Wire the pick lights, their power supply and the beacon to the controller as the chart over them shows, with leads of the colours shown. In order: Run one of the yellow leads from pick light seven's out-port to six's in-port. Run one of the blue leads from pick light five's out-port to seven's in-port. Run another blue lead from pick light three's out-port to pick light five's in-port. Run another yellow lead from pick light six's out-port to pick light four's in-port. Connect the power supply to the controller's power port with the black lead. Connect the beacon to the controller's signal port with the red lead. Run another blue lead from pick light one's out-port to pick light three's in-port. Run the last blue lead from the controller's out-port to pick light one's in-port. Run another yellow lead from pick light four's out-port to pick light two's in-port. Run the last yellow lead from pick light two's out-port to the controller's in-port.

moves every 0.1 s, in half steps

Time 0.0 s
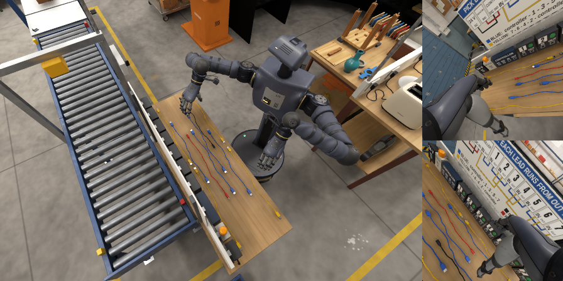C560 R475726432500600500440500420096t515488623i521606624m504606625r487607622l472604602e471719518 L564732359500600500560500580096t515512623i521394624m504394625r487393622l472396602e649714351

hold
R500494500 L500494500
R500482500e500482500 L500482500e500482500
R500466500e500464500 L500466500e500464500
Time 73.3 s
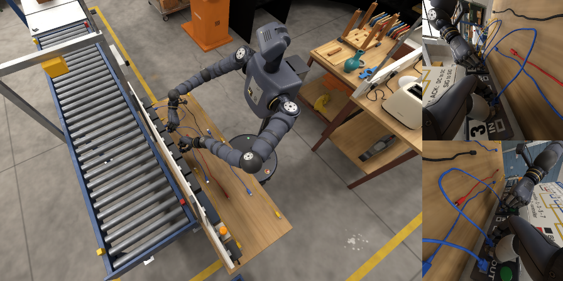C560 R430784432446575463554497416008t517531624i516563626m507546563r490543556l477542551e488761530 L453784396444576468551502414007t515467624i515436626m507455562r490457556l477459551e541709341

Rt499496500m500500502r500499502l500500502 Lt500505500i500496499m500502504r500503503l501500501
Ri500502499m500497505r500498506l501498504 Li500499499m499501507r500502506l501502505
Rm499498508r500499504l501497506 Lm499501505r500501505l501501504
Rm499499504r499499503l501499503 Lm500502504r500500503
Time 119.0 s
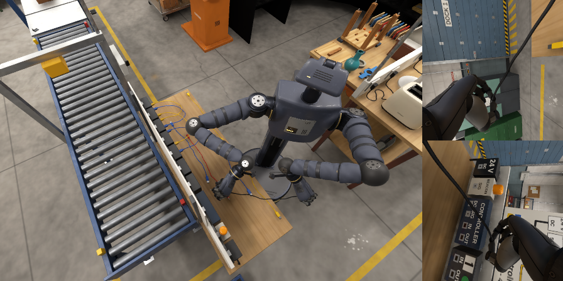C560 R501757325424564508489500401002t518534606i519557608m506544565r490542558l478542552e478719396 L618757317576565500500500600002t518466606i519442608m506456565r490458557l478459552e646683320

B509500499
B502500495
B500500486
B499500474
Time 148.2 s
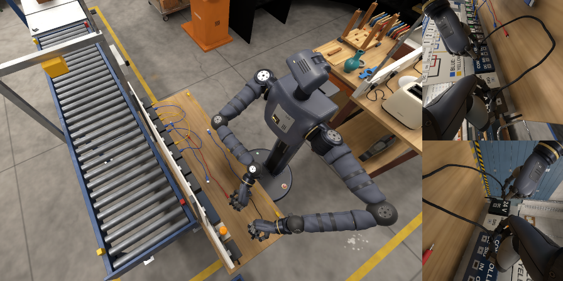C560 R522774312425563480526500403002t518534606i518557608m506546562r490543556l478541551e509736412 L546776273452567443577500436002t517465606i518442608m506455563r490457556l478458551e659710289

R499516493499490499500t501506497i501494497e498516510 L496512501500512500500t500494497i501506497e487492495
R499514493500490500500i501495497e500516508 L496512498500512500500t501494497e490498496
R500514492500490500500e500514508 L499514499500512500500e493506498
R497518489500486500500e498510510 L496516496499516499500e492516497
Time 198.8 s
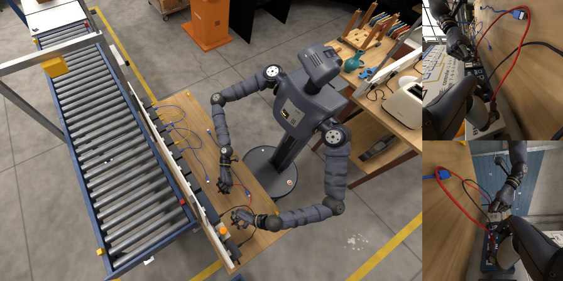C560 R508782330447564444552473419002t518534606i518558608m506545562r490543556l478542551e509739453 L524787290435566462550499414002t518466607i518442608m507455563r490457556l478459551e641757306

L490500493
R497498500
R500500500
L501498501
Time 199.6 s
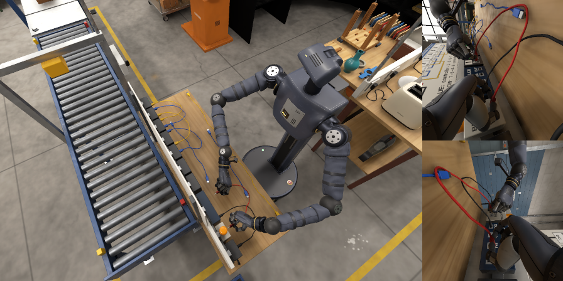C560 R507782329447564444552473419002t518534606i519558609m506545562r490543556l478542551e508738452 L523787288436566462550500414002t518466607i518442608m507455563r490457556l478459551e639757306

L495500489
L496500493
hold
hold
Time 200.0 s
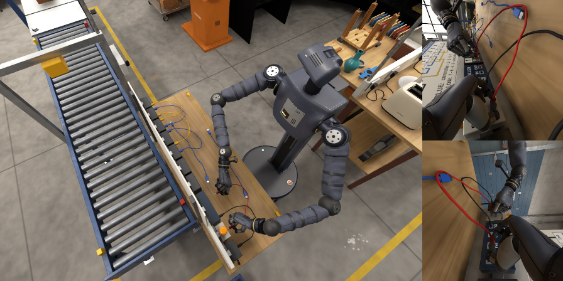C560 R507782329447564444552473419002t518534606i519558609m506545562r490543556l478542551e508738452 L522787286436567462551500414002t518466607i518442608m507455563r490457556l478459551e637757306

L499500499501500499500
L494502497
L494500497
L494500497499502499500
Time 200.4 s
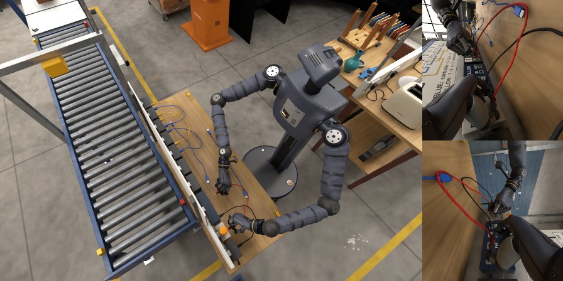C560 R507782329447564444552473419002t518534606i519558609m506545562r490543556l478542551e508738452 L521787286437568463551500414002t518466607i518442608m507455563r490457556l478459551e636757306

L493500496
L493500496500500500500
L494498497
Lt500494497
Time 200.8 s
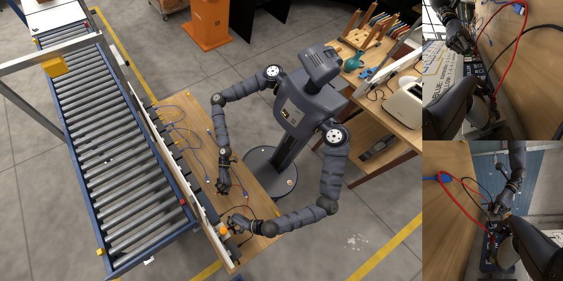C560 R507782330447564444552473419002t518534606i519558609m506545562r490543556l478542551e508738452 L520787285437568463551500414002t518466607i518442608m507455563r490457556l478459551e634756306

Lt499493497i501506497
Lt499492496i501507496
Lt500489495i502510495m500500501r499500500
L496500496t501482490i503516490r500501501l501500501
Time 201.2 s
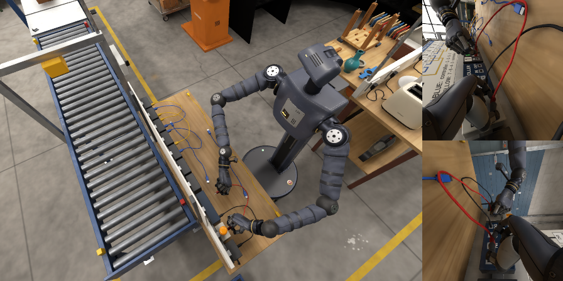C560 R507782329447564444552473419002t518534606i519558609m506545562r490543556l478542551e508738452 L520787285437568463551500414002t518466606i518442608m507455563r490457556l478459551e634756306

L490500493t502476483i505522484
L488500490
L485500490t502475483r500499499l500500499
L485500490m500500499
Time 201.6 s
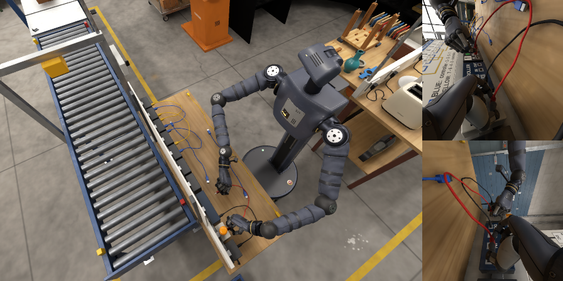C560 R507782330447564444552473419002t518534606i519558609m506545562r490543556l478542551e508738452 L519787284437568463550500414001t518465606i519442608m507455563r490457557l478459552e632756306

L482500487i505523483
L479500484
L479500484
L481500485
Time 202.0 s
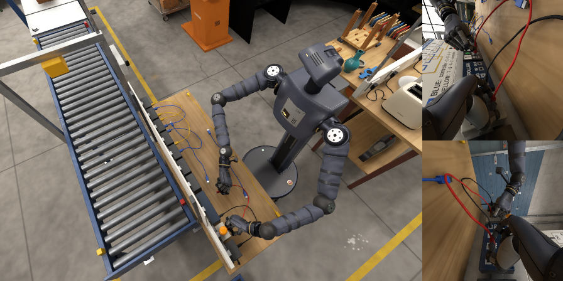C560 R507782330446563444552473419002t518534606i519558609m506545562r490543556l478542551e509738452 L517787283437568463550500413002t519465606i519442608m507455563r490457556l478459551e630756307

L479500484
hold
hold
hold
hold
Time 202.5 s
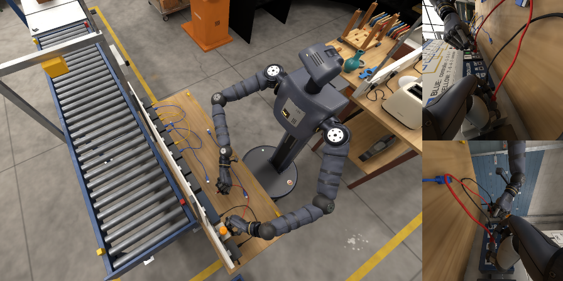C560 R507782330446563444552473419002t518534606i519558609m506545562r490543556l478542551e509738452 L517787283437568463550500413002t520465606i519442607m507455563r490457556l478459551e629756307

L493500493
L500500500500500500500
L503500503501500499500
L504500504
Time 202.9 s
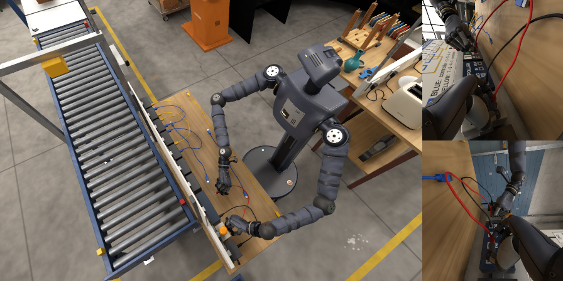C560 R506782329447564444552473419002t518534606i519558609m506545562r490543556l478542551e508738452 L517786283437568463550500413001t520465607i518442608m507455563r490457556l478459551e631756306

hold
Lt501478485i505521485l500499500
Lt502476482i506523482
hold
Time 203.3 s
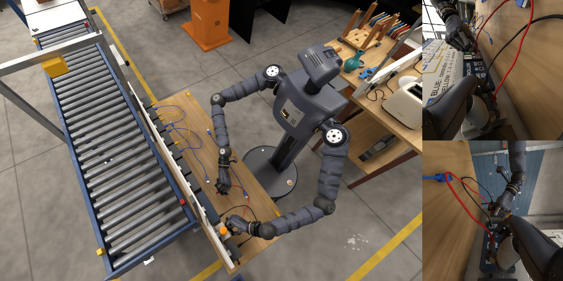C560 R506782329447564444552473419002t518534606i519558609m506545562r490543556l478542551e508738452 L517787283437568463550500414001t519465607i518442609m507455563r490457556l478458551e631756306

Lt501481487i504518487
Lt500493496i501507496
Lt500501500i500499500
Lt500502500i500498500
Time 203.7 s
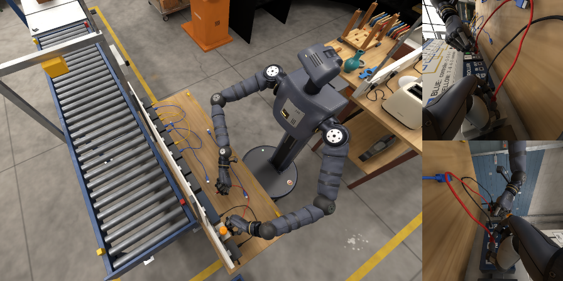C560 R507782329447564444552473419002t518534606i519558609m506545562r490543556l478542551e508738452 L517787283437569463550500414003t519466607i518441609m507455563r490457556l478458551e631756306

Lt500504501i499496500
Lt500504500i499496500
Lt499504499i499495499m500501505r500502503l500501501
Lt499502499i500497499m500501506r500501503l501503504
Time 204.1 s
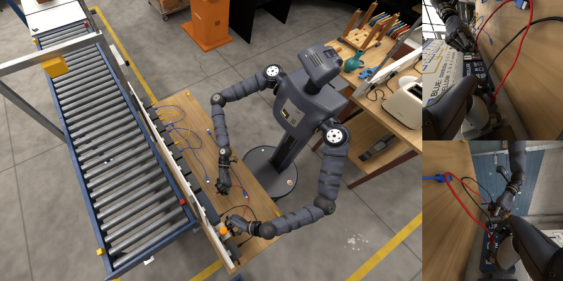C560 R507782329447564444552473419002t518534606i519558609m506545562r490543556l478542551e508738452 L518787284437569463550500414009t519470607i518436608m507456565r490458557l478458551e631756306

Lm500500507r500502507l501502506
Lm500500506r500501504l501501503
L503496500m500500505l500500502
L510484504r500500502l500500502
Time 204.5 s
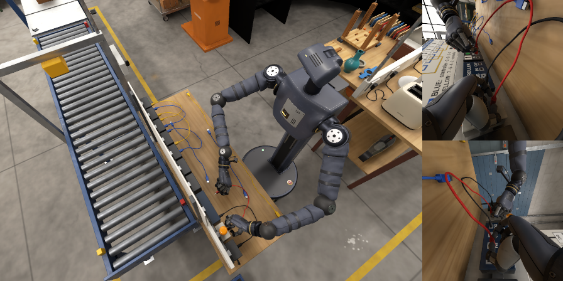C560 R507782329447564444552473419002t518534606i519558609m506545562r490543556l478542551e508738452 L518786284437569463550500414010t518471607i518435608m507456572r490459562l479460556e631756306

R501500499 L517474512m499500502
R509504486 L515476510
R516508471 L511486506t499502500i499499500m500500501r500500502l500500502
R521512455501502499500 L510490502
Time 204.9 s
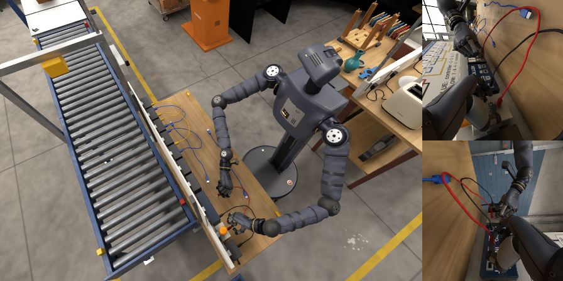C560 R509784325447564444552473419002t518534606i519558609m506545562r490543556l478542551e510739449 L521782286437569463550500414011t518472606i517435608m506456574r490459565l478460559e635755305

R523514445 L511488500i500499500
R520512445500502497500t501505498i500495497 L517484498r500501501l501501501
R513510452499504499500 L521482493
R498506463t501504498 L529482487
